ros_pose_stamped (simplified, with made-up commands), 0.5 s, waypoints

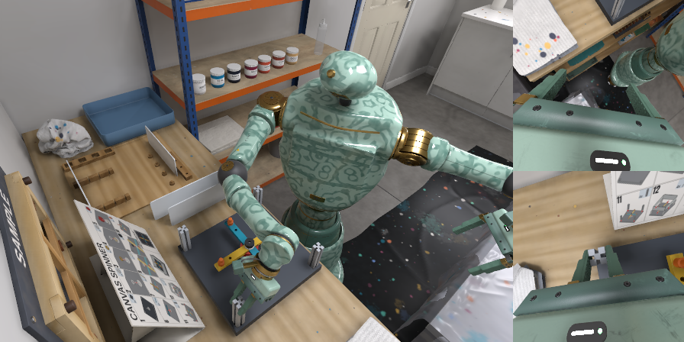R 676 -82 136, 50 -28 -82, -48 -88 1, 26. L 361 411 274, 14 -54 -83, -96 -27 1, 110. Base. Camera 986 63 934, -68 -26 -68, -40 92 4
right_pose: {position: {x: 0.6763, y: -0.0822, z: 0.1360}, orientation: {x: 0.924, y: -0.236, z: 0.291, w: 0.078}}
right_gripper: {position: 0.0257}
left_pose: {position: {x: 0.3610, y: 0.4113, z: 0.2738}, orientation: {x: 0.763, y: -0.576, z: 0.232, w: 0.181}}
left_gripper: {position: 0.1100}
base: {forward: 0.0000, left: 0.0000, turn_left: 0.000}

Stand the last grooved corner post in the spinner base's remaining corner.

right_pose: {position: {x: 0.6757, y: -0.0819, z: 0.1215}, orientation: {x: 0.924, y: -0.235, z: 0.290, w: 0.079}}
right_gripper: {position: 0.0177}
left_pose: {position: {x: 0.3607, y: 0.4112, z: 0.2741}, orientation: {x: 0.763, y: -0.576, z: 0.232, w: 0.181}}
base: {forward: 0.0000, left: -0.0002, turn_left: 0.000}
